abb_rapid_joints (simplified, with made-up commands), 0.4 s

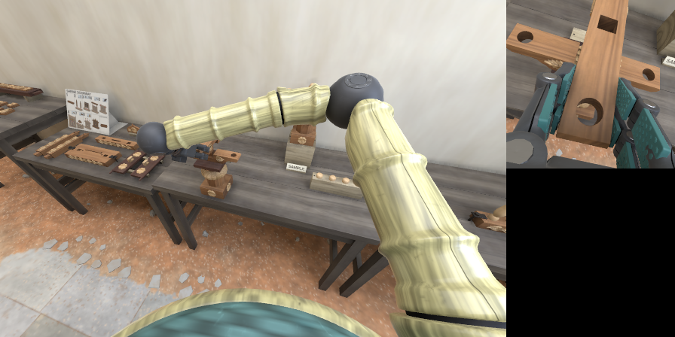R joints 106 -5 80 100 62 94 114, 662 309 298, 71 -9 -70, -13 -99 0, 43. Torso joints 653. Base. Head 9 43. Camera 133 14 736, 73 12 -68, 16 -99 0
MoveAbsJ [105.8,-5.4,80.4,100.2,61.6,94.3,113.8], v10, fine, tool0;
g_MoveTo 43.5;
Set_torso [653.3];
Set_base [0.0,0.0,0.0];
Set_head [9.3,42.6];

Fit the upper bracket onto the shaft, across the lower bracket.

MoveAbsJ [105.1,-6.5,79.6,99.5,60.6,94.1,114.6], v40, fine, tool0;
g_MoveTo 33.6;
Set_head [9.1,42.6];
